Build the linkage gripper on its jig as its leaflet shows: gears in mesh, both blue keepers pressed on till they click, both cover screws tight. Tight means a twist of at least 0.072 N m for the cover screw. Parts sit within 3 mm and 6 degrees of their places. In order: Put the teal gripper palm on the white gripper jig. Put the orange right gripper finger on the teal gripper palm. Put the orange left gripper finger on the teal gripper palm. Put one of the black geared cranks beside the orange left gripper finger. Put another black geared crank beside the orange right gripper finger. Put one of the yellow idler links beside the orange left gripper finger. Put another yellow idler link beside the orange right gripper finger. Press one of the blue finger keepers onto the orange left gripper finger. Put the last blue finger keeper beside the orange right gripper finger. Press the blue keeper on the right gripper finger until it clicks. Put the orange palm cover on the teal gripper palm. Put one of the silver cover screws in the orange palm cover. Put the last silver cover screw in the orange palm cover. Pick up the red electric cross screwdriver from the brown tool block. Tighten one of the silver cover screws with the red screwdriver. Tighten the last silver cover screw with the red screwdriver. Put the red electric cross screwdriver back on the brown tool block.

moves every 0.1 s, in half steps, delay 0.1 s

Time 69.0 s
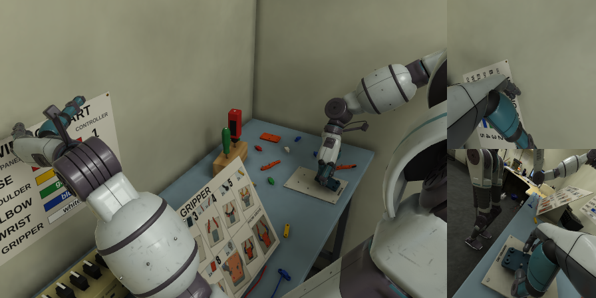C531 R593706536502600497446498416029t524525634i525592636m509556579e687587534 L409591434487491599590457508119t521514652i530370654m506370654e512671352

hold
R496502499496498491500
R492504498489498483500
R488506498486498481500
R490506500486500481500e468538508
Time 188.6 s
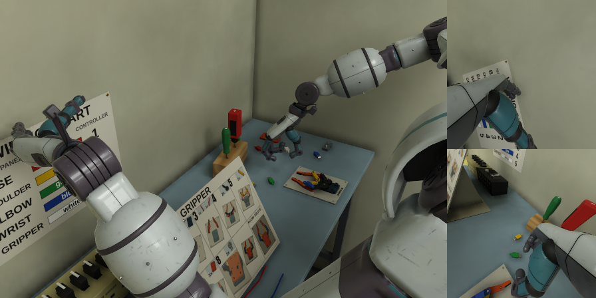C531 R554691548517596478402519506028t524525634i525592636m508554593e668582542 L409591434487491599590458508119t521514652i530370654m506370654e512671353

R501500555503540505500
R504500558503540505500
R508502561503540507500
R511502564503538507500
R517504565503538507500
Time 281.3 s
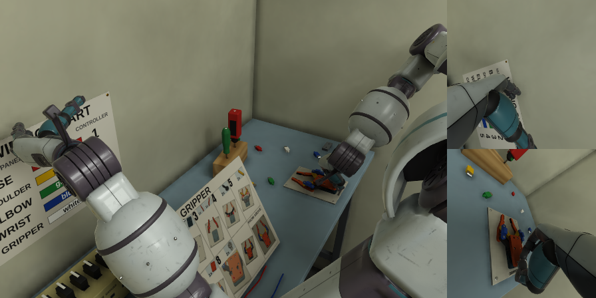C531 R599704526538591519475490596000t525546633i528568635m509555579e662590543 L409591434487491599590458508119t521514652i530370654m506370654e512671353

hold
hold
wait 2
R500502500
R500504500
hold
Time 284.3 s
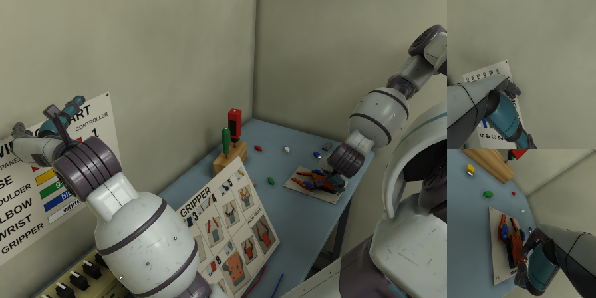C531 R599704527538591519475490596005t524540634i527576636m509554592e661590543 L409591434487491599590457508119t521514652i530370654m506370654e512671353

R500480500
R498474500
R500472500
R500478500
hold
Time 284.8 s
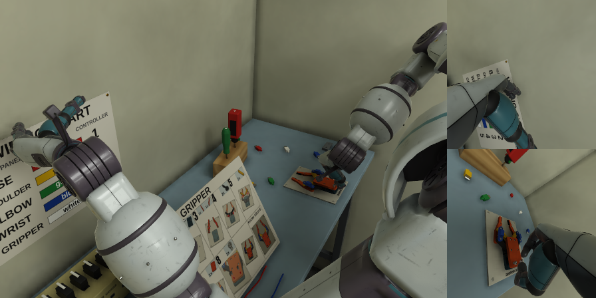C531 R599699526538591519475490596005t524540634i527576636m509554592e664588542 L409591434487491599590458508119t521514652i530370654m506370654e512671353

R500498500
hold
hold
Rt500499501i500502502m500500501
Rt500492509i498512512m499502514
Rt500472519i499532519m498514538
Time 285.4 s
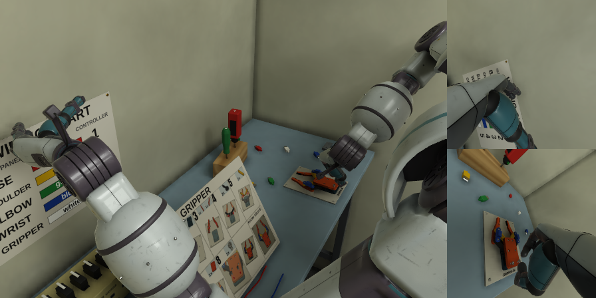C531 R599698526538591519475490596006t524540634i526577637m509554593e665588542 L409591434487491599590457508119t521514652i530370654m506370654e512671353

Rt498456518i501545515m497548557
Rt500457509i504538505m498571546
Rt498474500i505520498m499562522
Rt498488497i503507498m500529502
Rm500511499
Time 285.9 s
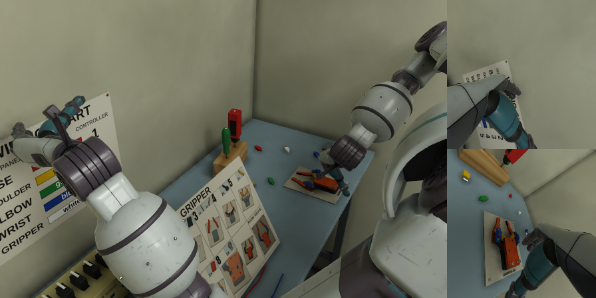C531 R599698527538591519475490596115t523489653i529626655m506624655e665588542 L409591434487491599590457508119t521514652i530370654m506370654e512671353

hold
Rt500499500
R498492500t500509502i500499500m500494500
R498476502t500513502i500495500m500489500e506488499
R493456503t500515501i500493499m500488500e518478500
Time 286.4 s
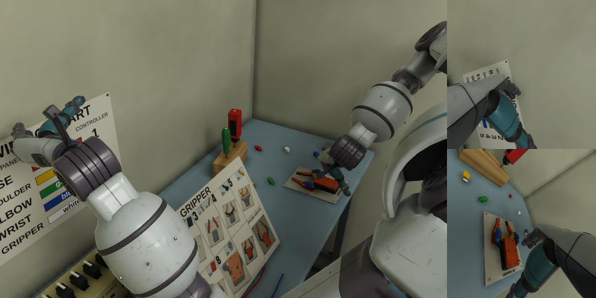C531 R599697526538591519475490596114t521491653i529623656m506626654e665588542 L409591434487491599590457508119t521514652i530370654m506370654e512671353

R486438507498496502500t500511500i501496498m500489500e530472494
R477422514498492502500t500509500m500490500
R463410521498488502500t500509500i500497499m500489500
R449406528498486502500t500510500i500493500m500489500
R439410537497482504500t500503500i500490500m500495500
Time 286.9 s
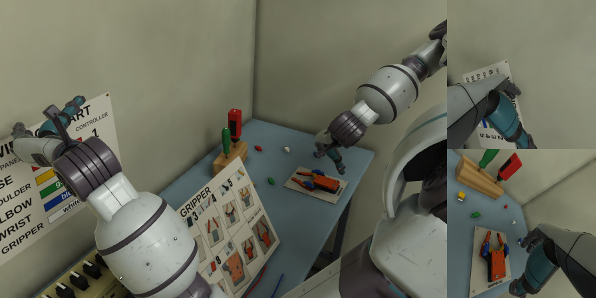C531 R593679530535592520469492595083t521508654i530615654m506608654e673581541 L409591434487491599590458508119t521514652i530370654m506370654e512671353

R430418541497478504500t500502500i500489500m500495500
R426424544497476504500t500502500i500495500m500497500
R419430547495476505500i500495500
R416436550495474505500t500503500
R414444552495472505500t500501500m500499500e487480505
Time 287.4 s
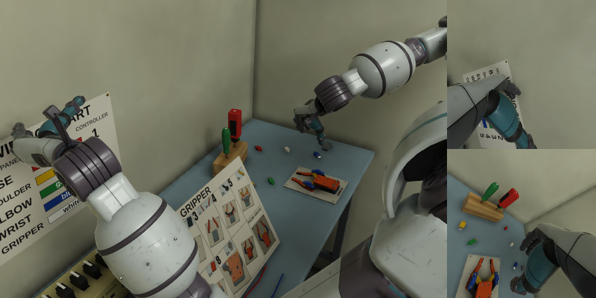C531 R574659541529593522452494587069t521513654i530603655m506602655e676576540 L409591434487491599590458508119t521514652i530370654m506370654e512671353

R410450553495472505500
R407454554495472505500t500501500i500499500
R407462554493470505500i500500501
R407468556493470505500i500500501
R404472558493470507500i500501500e459486512
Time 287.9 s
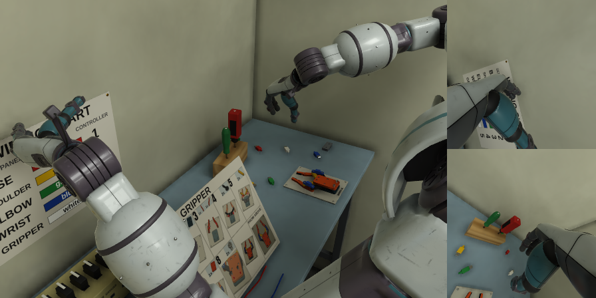C531 R550647554521595523431497572066t521515654i530601655m506601655e670572542 L409591434487491599590457508119t521514652i530370654m506370654e512671353

R402478558493470505500i500500499e450484514
R402480560493470505500e444486513
R405490556493470505500e440490512
R407494556495470505500
R418506551495474503500
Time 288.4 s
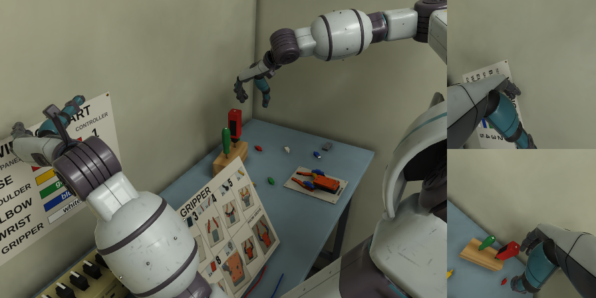C531 R525642568512597521415500552066t521515654i530601654m506601655e656569545 L409591434487491599590458508119t521514652i530370654m506370654e512671353

R430512543495478503500
R449518530496484501500
R472522519498492502500
R488520508500496502500
R498512502
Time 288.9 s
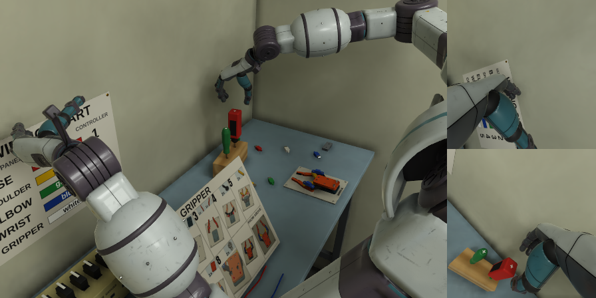C531 R512645577509598519408501539066t521515654i530601654m506601655e643569547 L409591434487491599590457508119t521514652i530370654m506370654e512671353

hold
hold
hold
hold
hold
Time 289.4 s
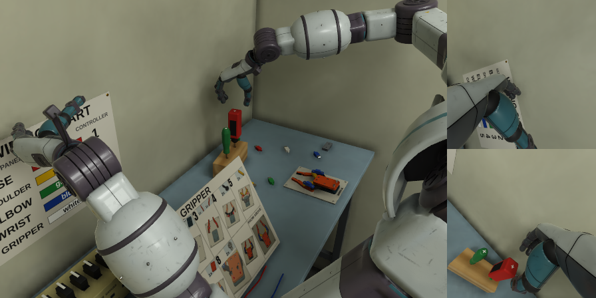C531 R511646577508598519408500538066t521515654i530601654m506601655e643570547 L409591434487491599590457508119t521514652i530370654m506370654e512671353

hold
R500508498500502500500
R501518496
R499530496500502500500e494502501
R498536498500502500500
R498544498
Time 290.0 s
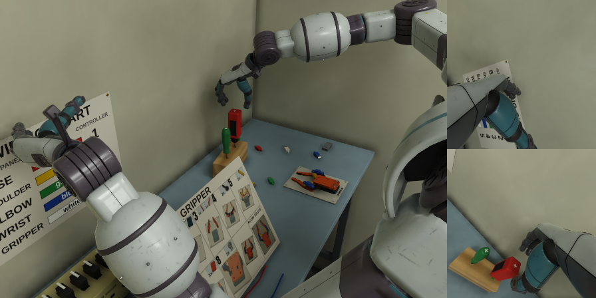C531 R512650576508598519408500540066t521515654i530601654m506601655e642570547 L409591434487491599590457508119t521514652i530370654m506370654e512671353

R502550500
R502552500
R502548500
R500540500
R500532500
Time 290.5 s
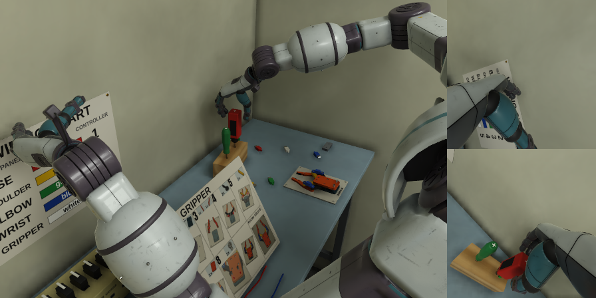C531 R511662576509598519408500540066t521515654i530601654m506601655e640574547 L409591434487491599590458508119t521514652i530370654m506370654e512671353

R498522500e494502501
R500516500e496498501
R500506500
hold
R500500500
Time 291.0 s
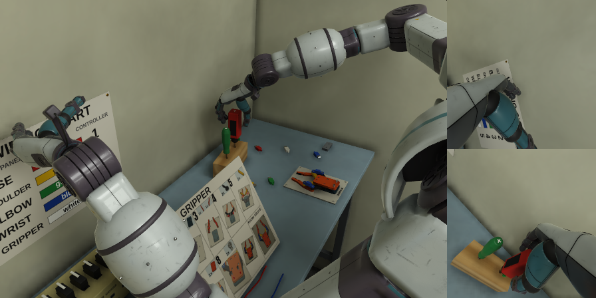C531 R511667576509598519408500540066t521515654i530601654m506601655e638575548 L409591434487491599590457508119t521514652i530370654m506370654e512671353

hold
Rt500501500i500498500m500498500
Rt500505500i500495500m500495500
Rm500495500
Ri500495500m500495500
Rt500504500i500495500m500495500
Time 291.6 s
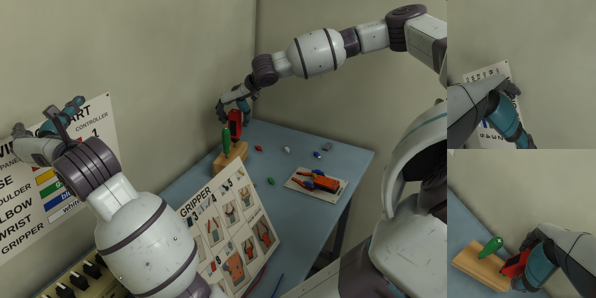C531 R511667576509598519408500540059t522518654i530597654m506597655e638575548 L409591434487491599590457508119t521514652i530370654m506370654e512671353

Rt500504500i500495500m500495500
Rt500504500i500496500m500495500
Rt500504500i500496500m500495500
Rt500505500i500496500m500495500
Rt500505500i500496500m500495500
